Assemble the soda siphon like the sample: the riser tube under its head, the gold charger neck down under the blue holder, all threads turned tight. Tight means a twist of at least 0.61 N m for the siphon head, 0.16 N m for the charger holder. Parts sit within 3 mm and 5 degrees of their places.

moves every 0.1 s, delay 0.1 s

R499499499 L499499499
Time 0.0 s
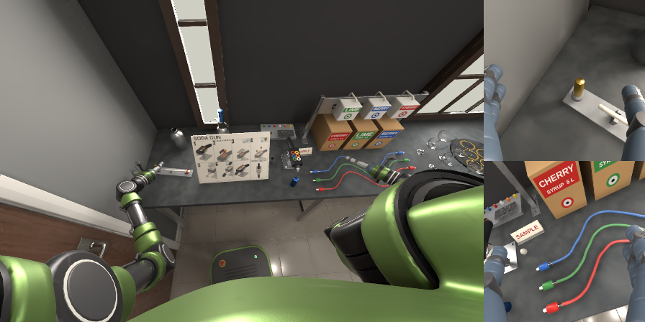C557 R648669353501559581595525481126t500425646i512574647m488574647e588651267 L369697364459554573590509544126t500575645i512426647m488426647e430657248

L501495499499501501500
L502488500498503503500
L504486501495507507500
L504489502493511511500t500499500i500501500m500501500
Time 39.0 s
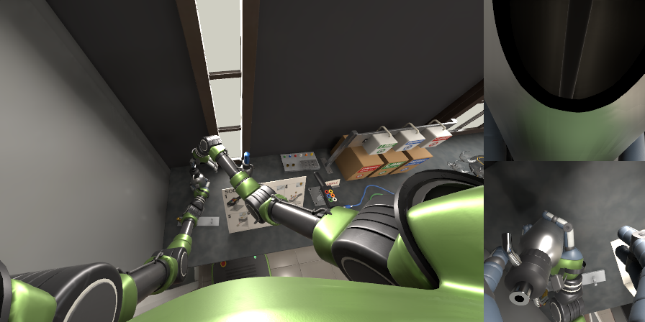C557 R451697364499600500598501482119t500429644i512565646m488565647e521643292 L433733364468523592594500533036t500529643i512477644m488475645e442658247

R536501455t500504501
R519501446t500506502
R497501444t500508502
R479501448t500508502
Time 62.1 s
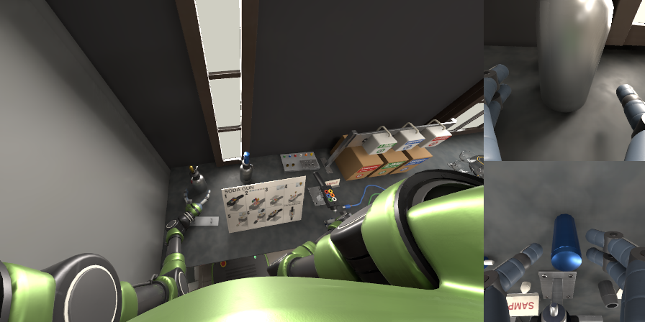C557 R624731297495598518403500474043t500469645i512529647m488530646e536657241 L435731342500523597600500500120t500569645i512432647m488432647e444659231

Rt500502500i500497500m500498500
R500501499t500511497i500491497m500492498
Rt500502500i500498499m500499500
Rt500511497i500491498m500491498
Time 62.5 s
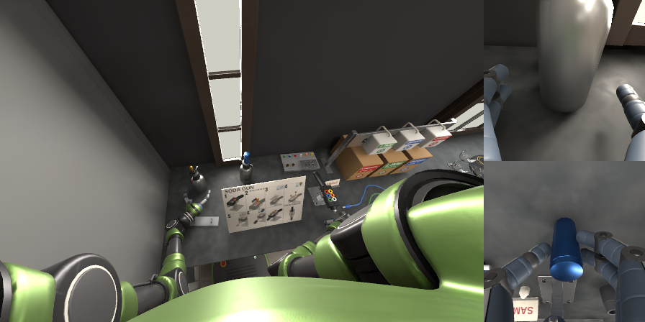C557 R624733297495598519403500474024t500479644i512520646m488521646e537657241 L435731342500523597600500500120t500569645i512432647m488432647e444659231

Rt500517493i500485495m500486495
Rt500521491i500482494m500483494
Ri500482494
Rt500517493i500483494
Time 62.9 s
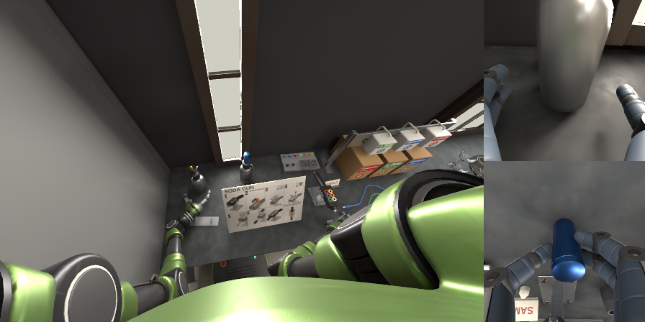C557 R624733297495598519403500474021t500481643i512519646m488519646e537657241 L435731342500523597600500500120t500569645i512432647m488432647e444659231

Rm500485495
Rt500516494i500484494
R499499499m500486495
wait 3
R500492499t500519492i500482493m500483494 L502503512t500496500i500503500m500504500
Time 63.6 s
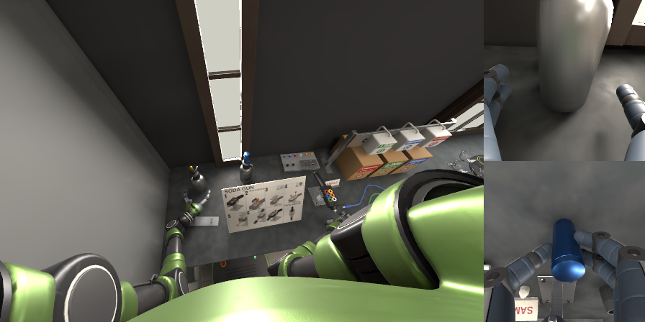C557 R624733297495598519403500474021t500481644i512519646m488519646e537657241 L435731342500523597600500500120t500569645i512432647m488432647e444659231

R501483498t500523489i500478491m500480492 L503506525t500495500i500504500
R506473495t500524489m500479492 L503507541t500495500m500504500
R511468492501501501500i500477491 L502505548t500493500i500507500m500507500
R514472491502506505500 L500503547t500488500i500510500m500511500
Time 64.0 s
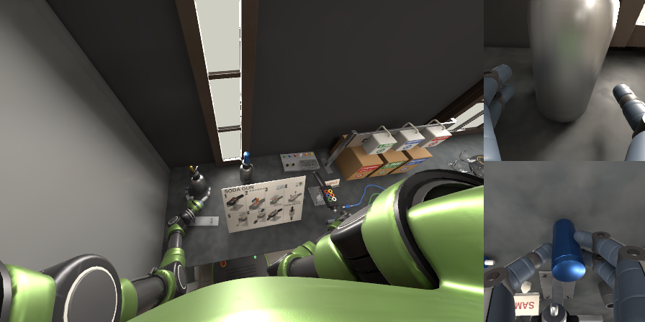C557 R624729297495598519403500474020t500481643i512518646m488519646e536657241 L436732348500522597600500500111t500564645i512436647m488436647e441659238

R514480490504512509500 L500501539t500488500i500510500m500511500
R513488491506516513500 L500500525t500488500i500510500m500511500
R512492490507518514500 Lt500488500i500510500m500511500
R513493490507519514500 Lt500488500i500510500m500511500
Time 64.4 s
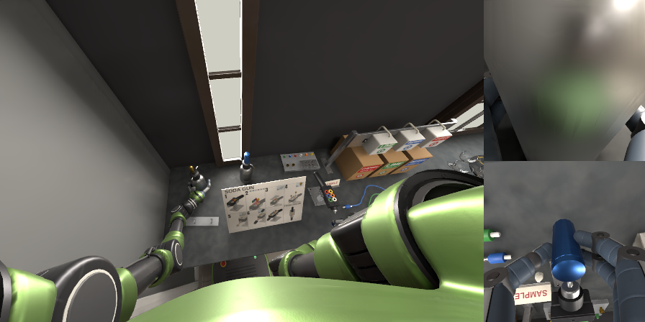C557 R629721293490597523402493484020t500481643i512518646m488519646e538658243 L436733362500522597600500500087t500551646i512446647m488448647e437656253

R512494490507520514500 Lt500488500i500510500m500511500
R513494490507520514500 Lt500488500i500511500m500511500
R512495490506520514500 Lt500495500i500504500m500505500
R513494490506520513500 Lt500495500i500505500m500505500
